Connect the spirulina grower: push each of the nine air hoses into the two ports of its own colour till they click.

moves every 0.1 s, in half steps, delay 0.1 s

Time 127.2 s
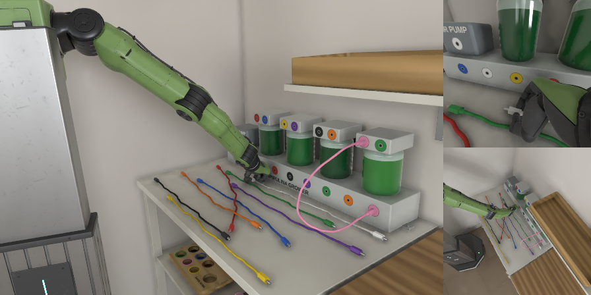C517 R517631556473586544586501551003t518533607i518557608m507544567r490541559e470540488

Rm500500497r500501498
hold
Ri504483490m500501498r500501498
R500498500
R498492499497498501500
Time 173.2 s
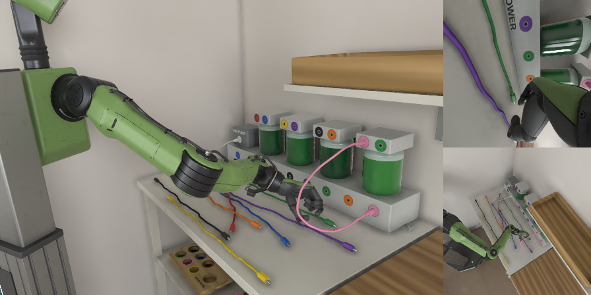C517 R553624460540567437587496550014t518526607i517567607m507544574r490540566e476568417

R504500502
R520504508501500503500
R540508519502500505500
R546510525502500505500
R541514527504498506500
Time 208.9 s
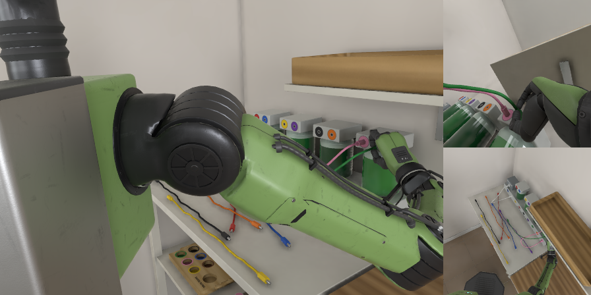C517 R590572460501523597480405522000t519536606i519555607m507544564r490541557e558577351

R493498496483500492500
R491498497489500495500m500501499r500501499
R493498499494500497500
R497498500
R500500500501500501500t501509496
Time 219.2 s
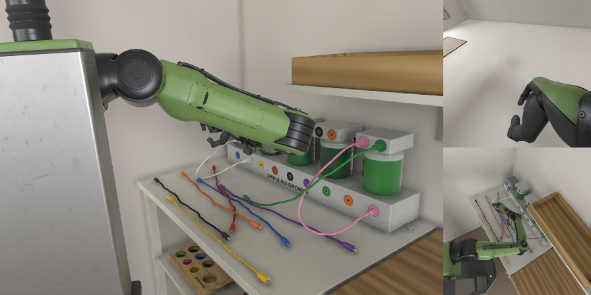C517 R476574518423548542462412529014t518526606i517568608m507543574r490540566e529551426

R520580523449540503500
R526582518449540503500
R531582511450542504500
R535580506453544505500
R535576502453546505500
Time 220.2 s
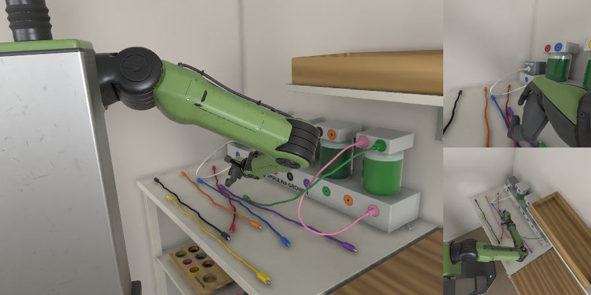C517 R494615520450577539527472592014t518526606i517568608m507543574r490540566e528554416

R537534471472558506500
R535524467473560505500
R535514463478560505500
R531502460484560504500
R527494458488556502500
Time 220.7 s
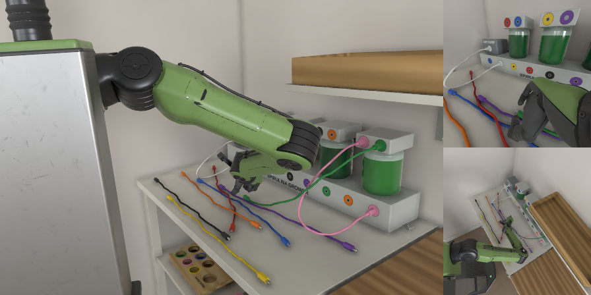C517 R504622512467584542573495568014t518526606i517568608m507543574r490540566e529554413

R519490464492546502500
R512488473496534500500
R507492483498520501500
hold
hold
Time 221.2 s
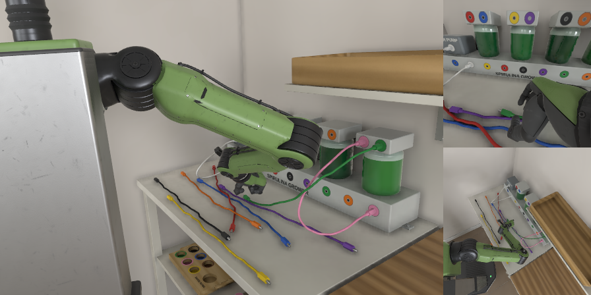C517 R508620505480586547591499541014t518526606i517568608m507543574r490540566e529553412

hold
hold
R498500501
R499502503
R499502503
hold
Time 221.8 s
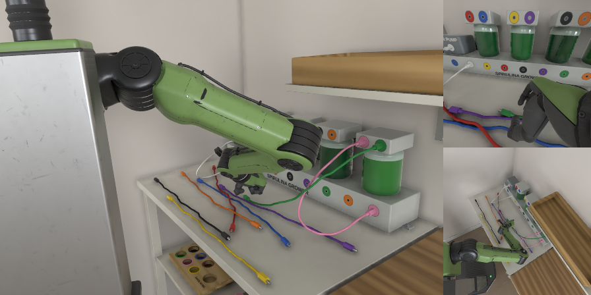C517 R508621505480586547591499541014t518526606i517568608m507543574r490540566e529554412

hold
R507508521501508497500
R510518540501514497500
R504534541498512501500
R499542532497506504500
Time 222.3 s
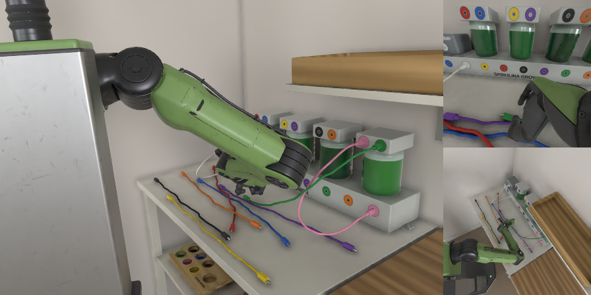C517 R510623511483586548593498536014t518526606i517568608m507543574r490540566e523563411

R496534518497504504500
R499518507
R505506502500500500500
R510502501
R512500505
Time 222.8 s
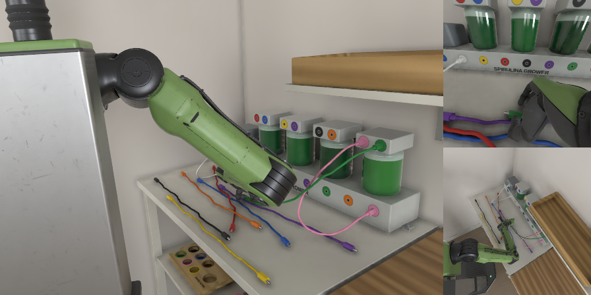C517 R510630514483587547594501534014t518526606i517568608m507543574r490540566e515573413

R515500506501500497500
R515498506
R513498507
R506500503
R497504499
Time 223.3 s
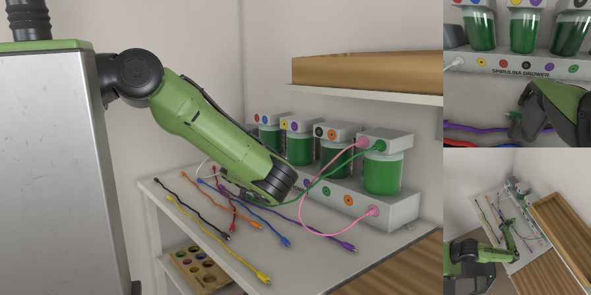C517 R513630515484587548594499534014t518526606i517568608m507543574r490540566e516572414

R496508497
R497510499t500504500i500496500
R500508500t500505500i500495500
R500504500500500500500i501495500
Ri501495500
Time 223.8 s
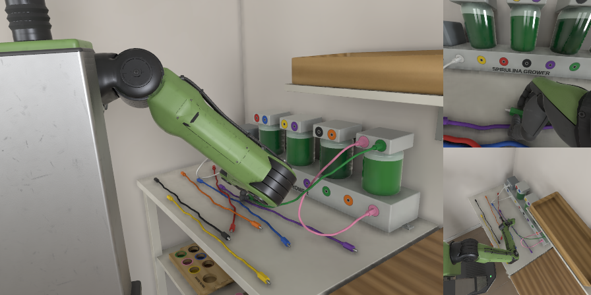C517 R512632515483587547594500534009t518529606i518564608m507543574r490540566e515573414

Ri501495500
Rt499503500i500495500
Rt499504500i500495500
Ri500495500
Rt500504498i501496498
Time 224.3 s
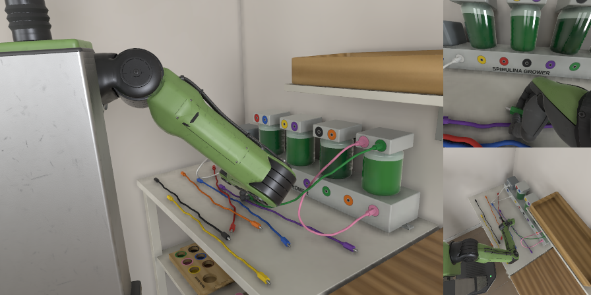C517 R512632515483587547594500534004t518531607i518557609m507543574r490540566e515574414

R503504501t501511494i502489493m500500497r500501498
Rt502518490i504484489r500500497
R503502501t501519490i504483489m500500497r500500497
Rm500500497r500500497
R503500501t501521487i504480486m500500497r500500497
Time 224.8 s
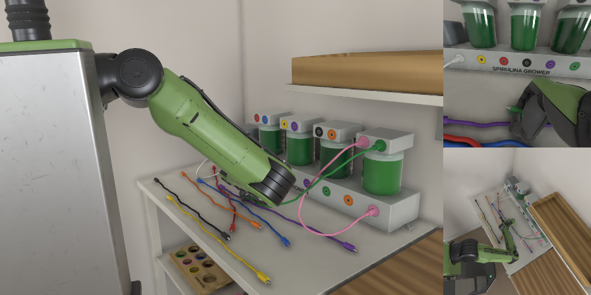C517 R512632515483587547594500534002t519533607i518556608m507543571r490540563e515574414

R503490501502502499500t502526483i505477482m500500497r500500497
R503478501t503526482i506476481m500500497r500500497
R501456502502502495500m500500497r500501497
R498436501502502492500m500500497
R496420500501504486500
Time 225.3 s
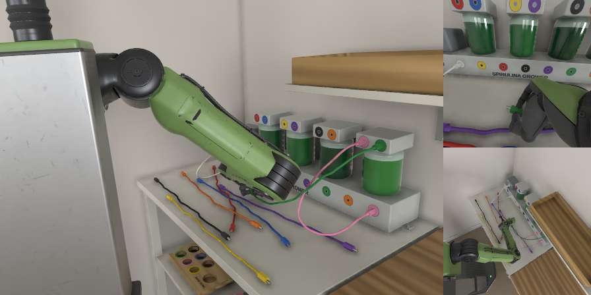C517 R513625515486586548594497533001t519533607i518557608m507544566r490541558e518571414

R494412497498508483500m500501498r500501499
R494414485494512481500
R494424469489518481500
R496438447486524483500t502526481m500501499r500501499
R495452432486528487500
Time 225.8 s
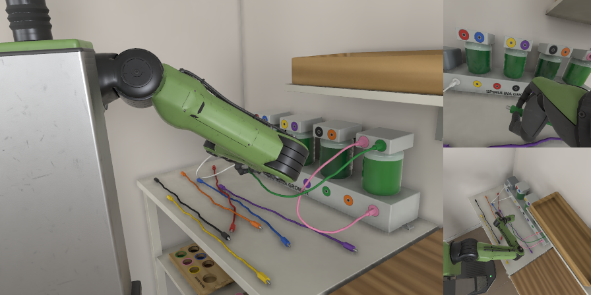C517 R512604510506589545596483523002t519534607i518557608m507545563r490542557e523563419

R491460430494530494500
R486464437505530502500
R481470453515526508500
R478480464523522513500
R479508457520522516500
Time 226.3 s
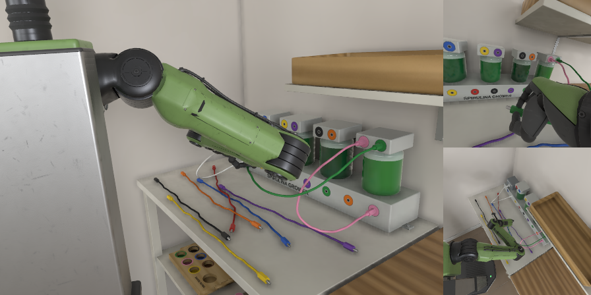C517 R509594495516588545598483498002t519534607i518557609m507545563r490543556e524562419

R483538443513524520500
R492556431506526519500
R502562428500526513500
R512564430494526510500
R523562433491526505500
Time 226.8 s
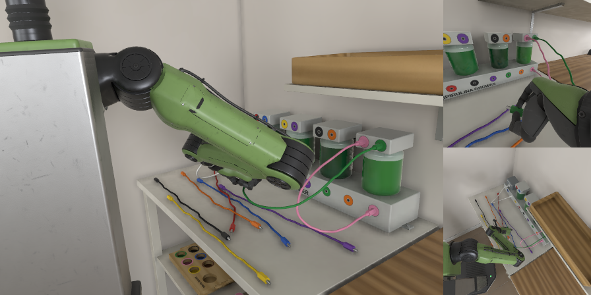C517 R507606479514586549597498474002t519534607i518557609m507545563r490543556e524562409

R534558441488526500500
R545554448488526495500
R555546468490526490500
R563534491493526488500
R570522516498526483500
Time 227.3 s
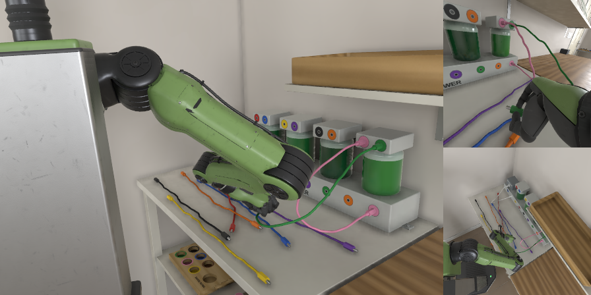C517 R519620466528589536588491453002t519534607i518557609m507545563r490543556e521564400

R577514533500528484500
R573506542499526485500
R566500542498524488500
R559498541498522492500
R555496538499520494500
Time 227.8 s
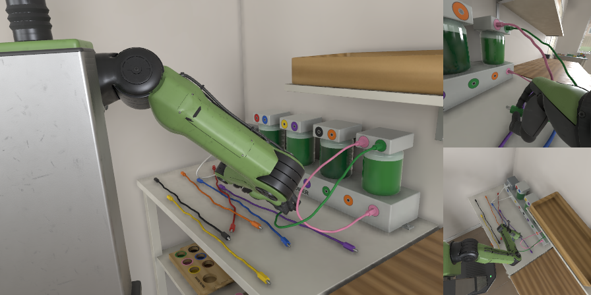C517 R539622474547585526572480434002t519534607i518557609m507545563r490543556e519569410

R552496533495518496500
R548496531495518498500
R546496530496520500500
R543496529495520503500
R543496529494520506500
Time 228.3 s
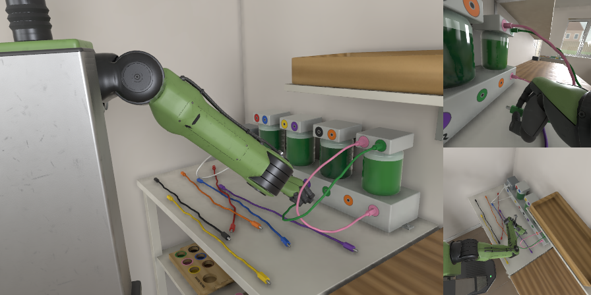C517 R552622483552585513559476423002t519534607i518557609m507545563r490543556e515572424

R545496528493522508500
R541496525494518510500
R532496521496514509500
R523496513498508505500
R515496508501502502500
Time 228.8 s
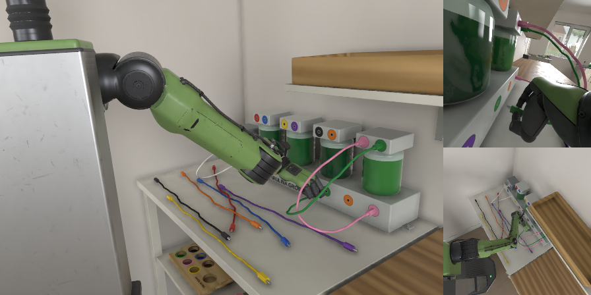C517 R562621489545589501547477415002t519534607i518557608m507545563r490543556e512571439

hold
R501500502
R500500500500500500500
hold
hold
R504498503496496505500
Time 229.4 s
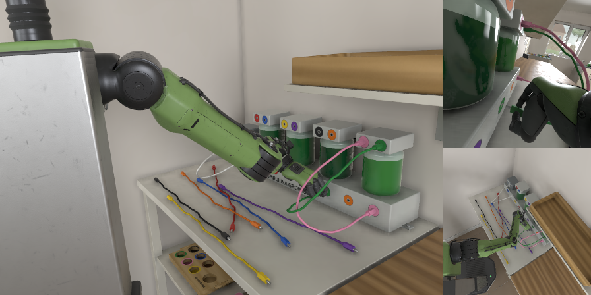C517 R564621490545589501547477415002t519534607i518557609m507545563r490543556e512570441

R509498504491494509500
R510498506493496508500
R507498505
R505498504
R505498504
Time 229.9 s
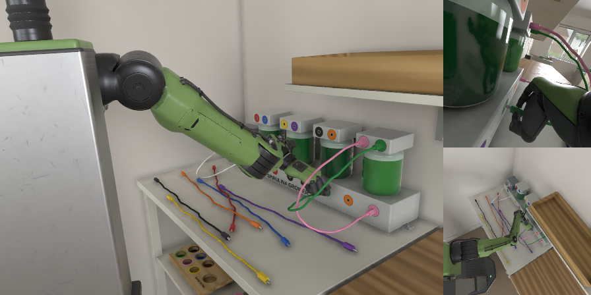C517 R566621491540592499551476417002t519534607i518557609m507545563r490543556e512569443

R506500503501500502500
R506500503
hold
R505500502502500499500
R503500501
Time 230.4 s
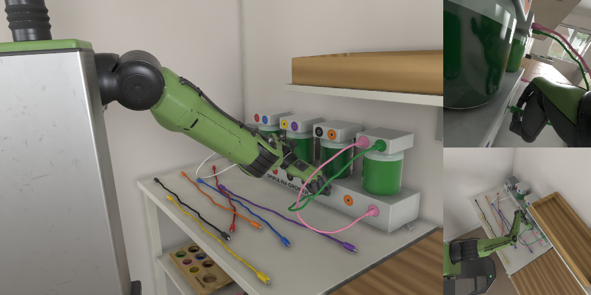C517 R567621491540592499551477417002t518534607i518557609m507545563r490543556e512569444

hold
hold
R506500503
R513500507503500501500
R515500510504500503500
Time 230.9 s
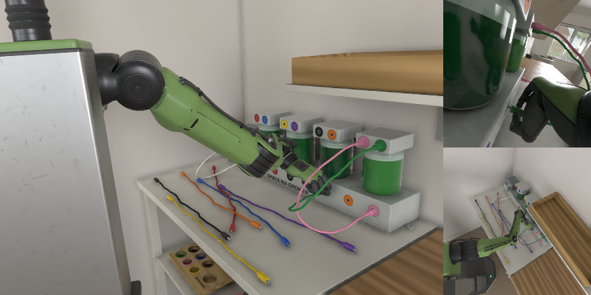C517 R567621492540592500551478417002t518534607i518557609m507545563r490543556e512569444

R515500510
R514500508
hold
R507500505t505525482i506474479
R502500499499500498500
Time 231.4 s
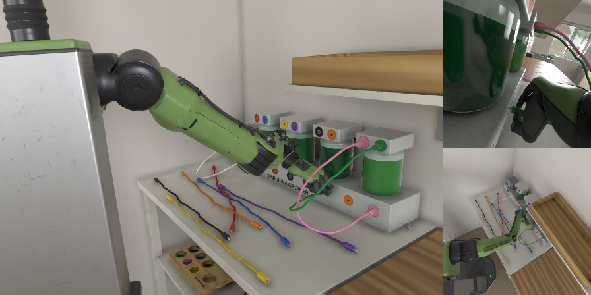C517 R568621492539592501551479417002t516535607i518557609m507545563r490543556e511568446

R499500498
hold
hold
hold
Rt503518490i504482488
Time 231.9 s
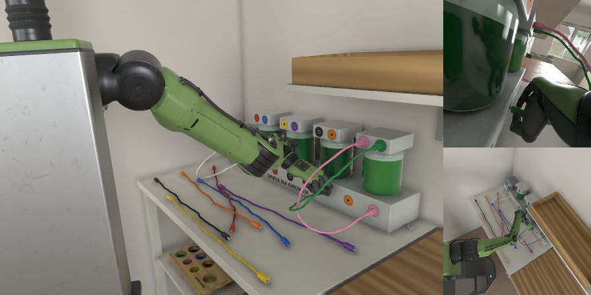C517 R568621492540592500551478417002t518534607i519557609m507545563r490543556e512569445

R500498500498500501500t501504498i501495498
R489502492497500499500t500499500i500501500
R475506484496500497500t500498500i500502500
R471508480495502498500t499497500i499503500
R475504484496502497500t499495499i499506499m500500501r500500501
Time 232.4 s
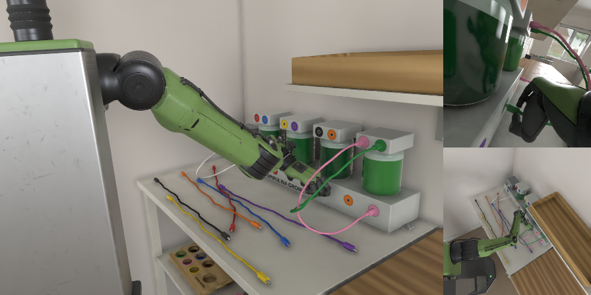C517 R565622490541591498551476417005t518532607i518559609m507545563r490543556e512570443

R486502492497500499500m500499505r500498505
Rt500499500i500503499m500498507r500499505
Rt500501500m500498508r500499505
Rm499500506r500499505
Rt500504500i500495500m499500505r500499505
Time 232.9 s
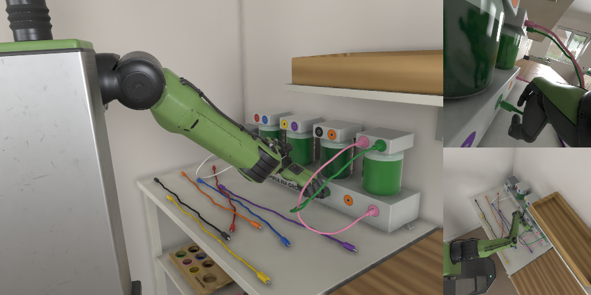C517 R562622488541591497550474418010t517529607i518564608m507543571r490541562e511571441

R502502499t500505500
R504506498i501494500
Ri501494500
R502502499502500499500t500502500i501494500
Rt500502500i500494499
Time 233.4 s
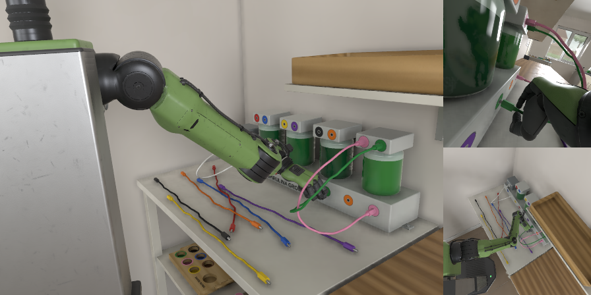C517 R563623488541591497550475417001t517534607i519557609m506543574r490541566e511571441

R501498502t500503500i500494499
R501498502t500498499i500499499
R503498501t501504498i501494497m500501499r500500499
R507494508t501509495i502490494m500500497r500500497
R511490512501500502500t502513494i503487492
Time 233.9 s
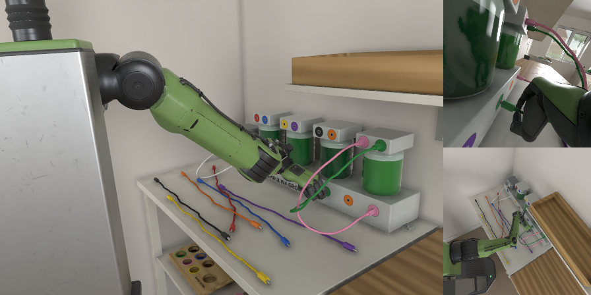C517 R563623488541591497550475417000t517535606i519553608m506543573r490541565e511571441

R513492516504500503500t502513493i503487491m500500497r500500497
R517498518t503514493i503486491m500500497r500500497
R521502518504498503500t503513493m500500497
R522500520504498503500m500500497r500500497
R522500520t504512494m500500497
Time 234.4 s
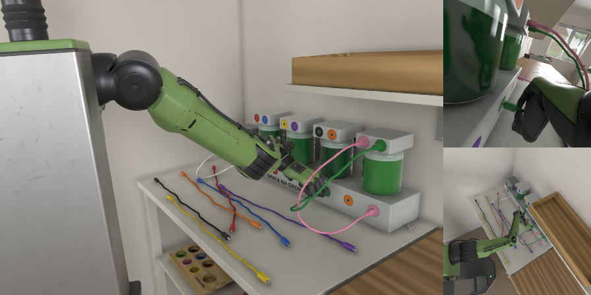C517 R564622490540592499550477417000t515537604i519554608m506543569r490541561e511570443

Rm500500497r500501497
Rm500500497
Rm500500497r500501498
Rm500501498r500501498
R523502517
R526504518m500501499
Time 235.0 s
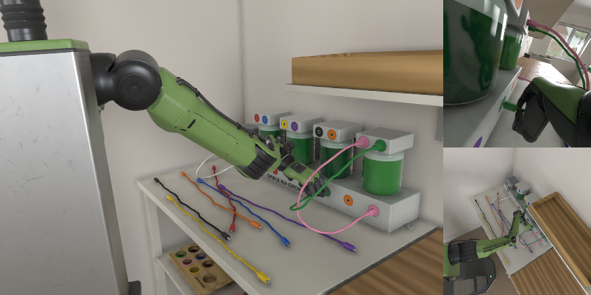C517 R564622490540592499550478416000t515538604i519554608m506544564r490542557e511570444

hold
hold
hold
R523500517501498502500
hold
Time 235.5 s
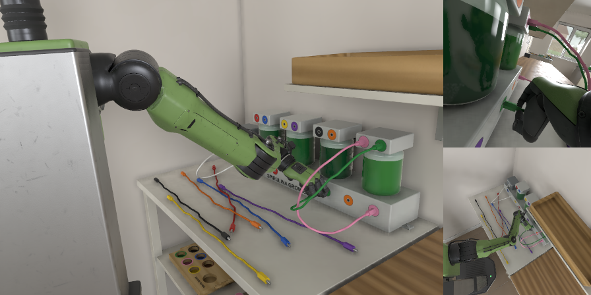C517 R565622490540592500550478416000t515538604i519554608m506545563r490543556e511570444

R516496516501498502500
R518494517
hold
hold
R508494507498498501500
